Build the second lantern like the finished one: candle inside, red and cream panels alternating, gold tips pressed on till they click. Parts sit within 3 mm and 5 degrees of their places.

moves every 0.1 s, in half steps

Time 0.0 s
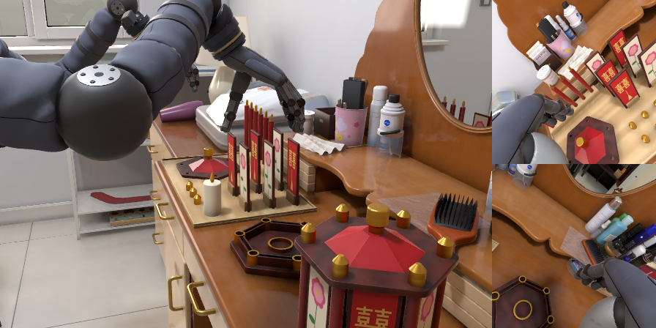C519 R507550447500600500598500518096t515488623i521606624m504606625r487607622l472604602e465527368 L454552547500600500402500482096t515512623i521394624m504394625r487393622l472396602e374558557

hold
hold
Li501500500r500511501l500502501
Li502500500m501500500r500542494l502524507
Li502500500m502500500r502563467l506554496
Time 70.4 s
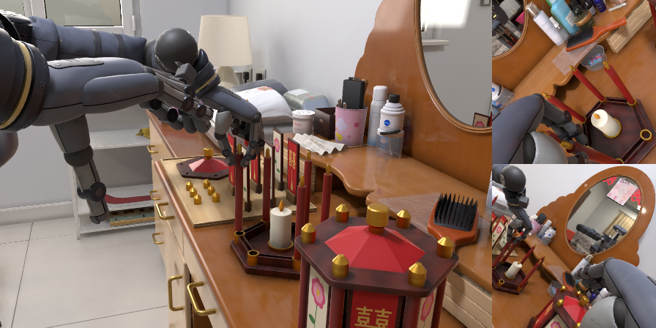C519 R477535353531586540553450568096t515488623i521606624m504606625r487607622l472604602e377513292 L498568457502600501400502492006t515467624i524446625m506444625r490457556l478458551e451533532

hold
L502502501
L504504501
L504506501
L502510501
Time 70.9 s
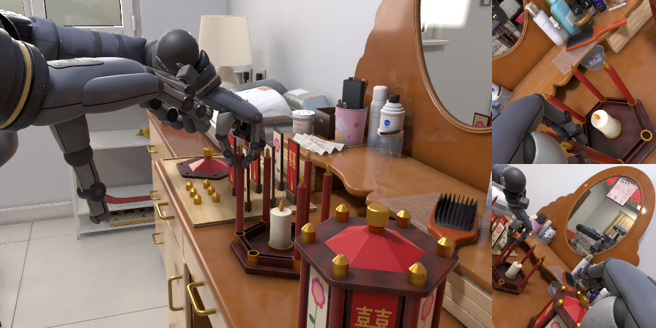C519 R477535353531586540553450568096t515488623i521606624m504606625r487607622l472604602e377513292 L499569458502600501400502492006t515467624i524446625m506444625r490457556l478458551e451533532

L500512500
L500512500
hold
L499502502
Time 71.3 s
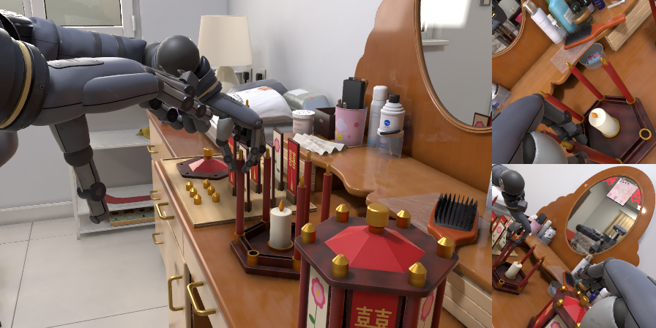C519 R477535353531586540553450568096t515488623i521606624m504606625r487607622l472604602e377513292 L499572458502600501400502492006t515467624i524446625m506444625r490457556l478458551e450535532

hold
Lt500491497
hold
L499508497
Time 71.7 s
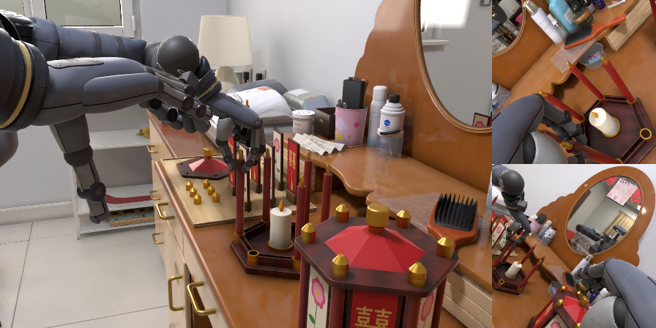C519 R477535353531586540553450568096t515488623i521606624m504606625r487607622l472604602e377513292 L499572458502600501400502492006t515466624i524446625m506444625r490457556l478458551e450535533

L499514497
L499518497503500499500e501504498
L499518497e503498499
Le501502498
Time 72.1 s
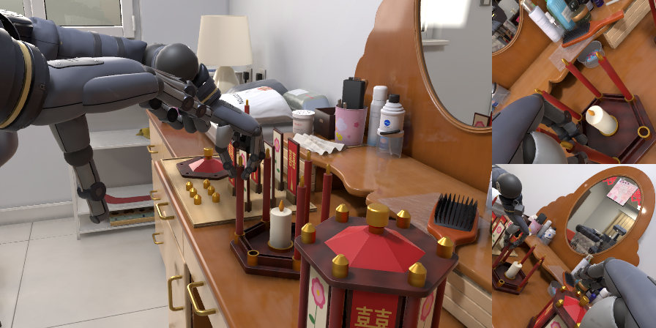C519 R477535353531586540553450568096t515488623i521606624m504606625r487607622l472604602e377513292 L499575457503600503400503493006t515467624i524446625m506444625r490457556l478458551e450535532

hold
hold
hold
Lt500493499i499503499m500504499
Lt500498500i500501500m500501500
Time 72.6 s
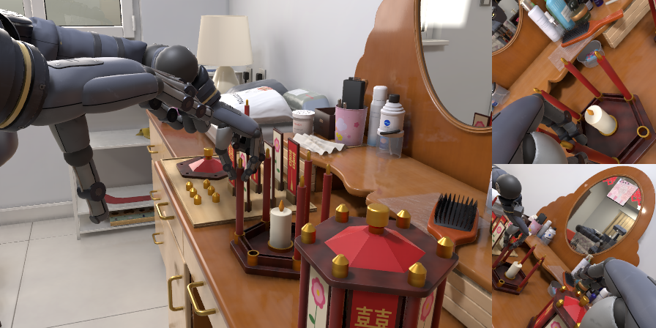C519 R477535353531586540553450568096t515488623i521606624m504606625r487607622l472604602e377513292 L499575457503600503400503492007t515467624i524446625m506444625r490457556l478458551e450536532

L500498500t500501500i500499500m500499500
L499492502t500502500i500498500m500498500
L500472500t500503500i500497500m500497500
L499452504t500504500i500496500m500496500
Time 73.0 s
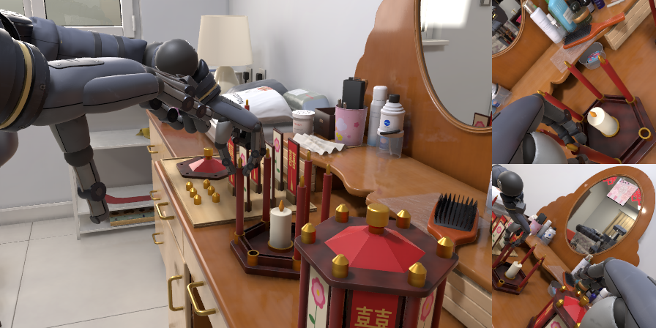C519 R477535353531586540553450568096t515488623i521606624m504606625r487607622l472604602e377513292 L499571457503600502400503492013t515470624i524443625m506441625r490457556l478458551e451535532

L499446521t500511500i500485500m500487500r500502504l500501504
L501450545500498500500t500508500l500501503
L502470577500494500500r500502507l501502506e461476554
L503488603500490500500i500496500r500500504l500500503
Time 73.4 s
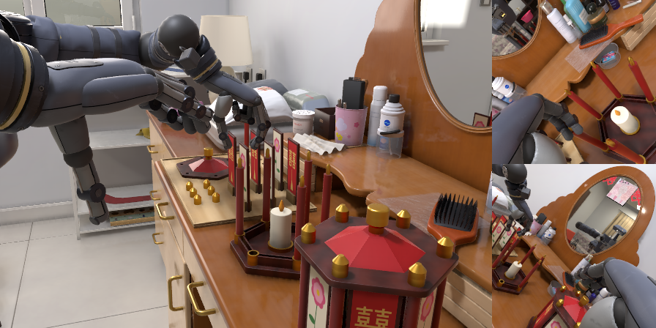C519 R477535353531586540553450568096t515488623i521606624m504606625r487607622l472604602e377513292 L499563469503600503401503490034t515478624i524429625m506429625r490459562l478460556e446530539

L501498615499490502500r500500504l500500503
L501498615499490502500l500500502
L501500613500490500500r500500502
L503500614500490500500r500500502e421488554
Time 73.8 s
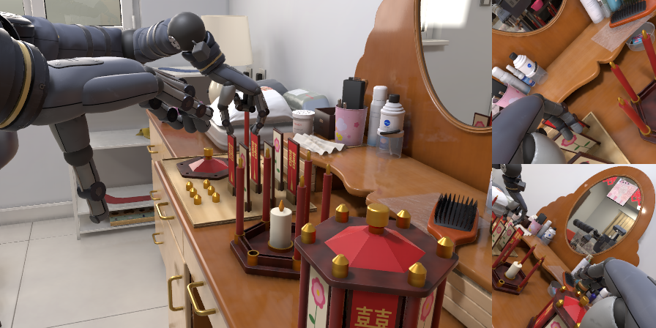C519 R477535353531586540553450568096t515488623i521606624m504606625r487607622l472604602e377514292 L499563494502600502402503482035t515479624i524428625m506429625r490459565l478460558e431529553

L503500614500490500500l501500501e423482547
L501500613499490502500r500501501
L501500613497490501500
L503500614498490499500l500501501
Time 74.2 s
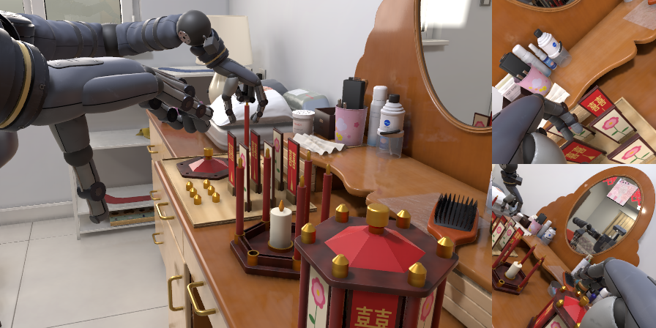C519 R477535353531586540553450568096t515488623i521606624m504606625r487607622l472604602e377513292 L500563519501600501403501475035t515479624i524428625m506428625r490460566l479460559e415526562

L501502613500490500500
L501500613500490500500
L501500613500490500500
L501500613500490500500
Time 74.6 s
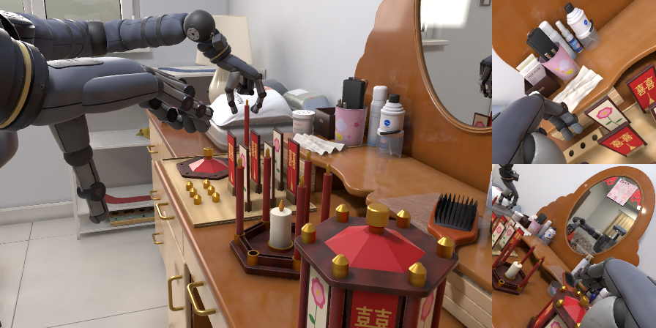C519 R477535353531586540553450568096t515488623i521606624m504606625r487607622l472604602e377513292 L500563543501600501405501468035t515479624i524428625m506428625r490460566l478461560e403524566

L503498614500490500500
L504500612500490500500
L502500611500490500500
L501500613500490500500e495492502
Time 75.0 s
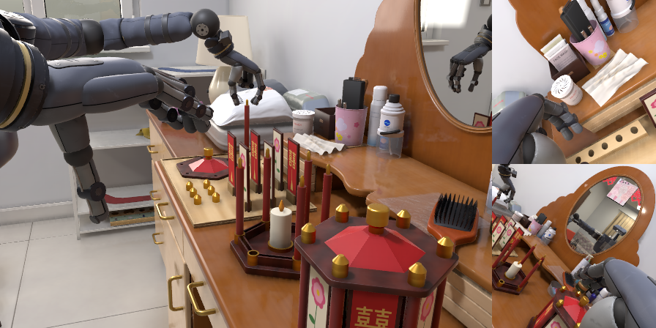C519 R477535353531586540553450568096t515488623i521606624m504606625r487607622l472604602e377513292 L501563564500600500408500462035t515479624i524428625m506428625r490460566l478461560e399524567

L501500613500490500500e500494500
L501500613500490500500e509496499
L502502611500490500500
L503504603500492500500
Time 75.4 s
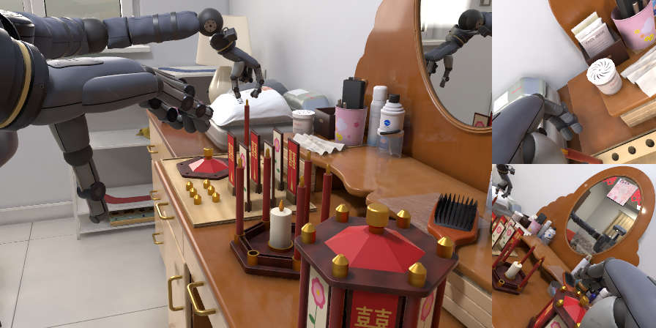C519 R477535353531586540553450568096t515488623i521606624m504606625r487607622l472604602e377513292 L501563592500600499411500455035t515479624i524428625m506428625r490460566l478461560e400523566

L502512577502494501500
L501516549
L501512522
hold
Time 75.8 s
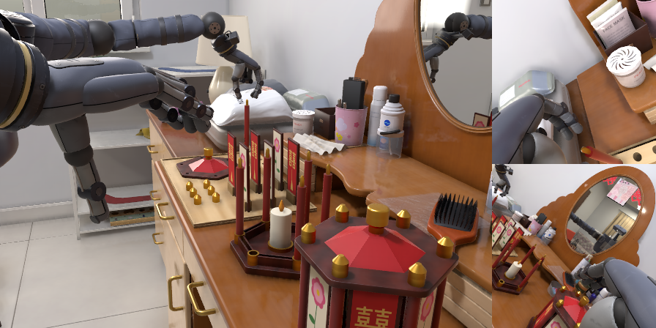C519 R477535353531586540553450568096t515488623i521606624m504606625r487607622l472604602e377513292 L502566601500600500412500453035t515479624i524428625m506428625r490460566l478461560e404524565

L500500500
hold
L500504500t500496500i500504500m500504500
L500522500i500505500m500505500
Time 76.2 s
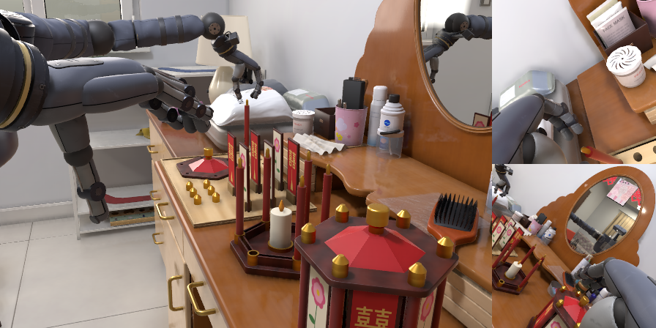C519 R477535353531586540553450568096t515488623i521606624m504606625r487607622l472604602e377513292 L502566601500600500412500453031t515477624i524430625m506431625r490460566l478461560e404524565

L500542500t500496500i500505500
L500548500t500496500i500505500m500505500
L500544500i500505500m500505500
L500526500t500497500i500505500m500505500
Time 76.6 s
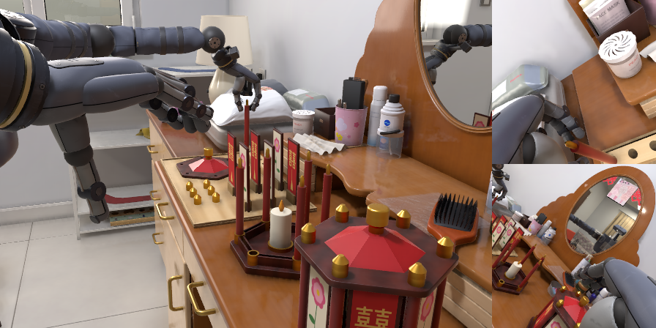C519 R477535353531586540553450568096t515488623i521606624m504606625r487607622l472604602e377513292 L502576601499600500412500453020t515472624i524437625m506437625r490460566l478461560e404526565

Lt500496500i500505500m500505500
Lt500496500i500505500m500505500
Lt500496500i500505500m500505500
Lt500496500i500505500m500505500
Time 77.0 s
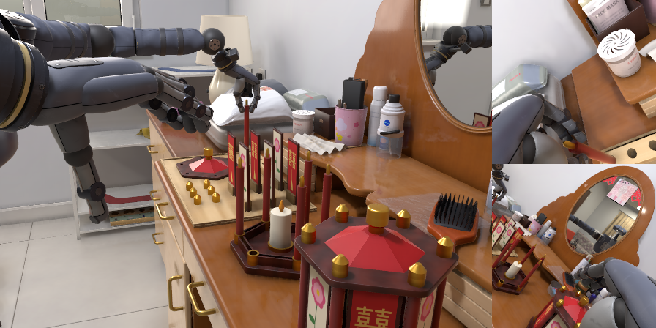C519 R477535353531586540553450568096t515488623i521606624m504606625r487607622l472604602e377513292 L502576601500600500412500453010t515468624i524443626m506443625r490460566l478461560e404526565

Lt500496500i500506500m500505500
Lt500499500i499503500m500501500
L500496500t501495499i499502499m500502499r500500499l501499499
L500478500t501490497i499503498m500503498r500500497l501499498
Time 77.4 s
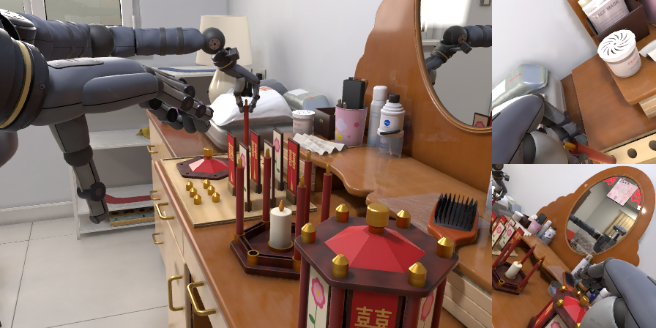C519 R477535353531586540553450568096t515488623i521606624m504606625r487607622l472604602e377513292 L502576601499600500412500453008t515468625i524444626m506444626r490460566l479461559e404526565

L501456498t501487496i499505497m500505497l501500497
L500436494t501489496r500500497l501500497
L498424487t501488497i498507498m500506497r500500497
L500414466500502500500t501489497r500500497l501500498
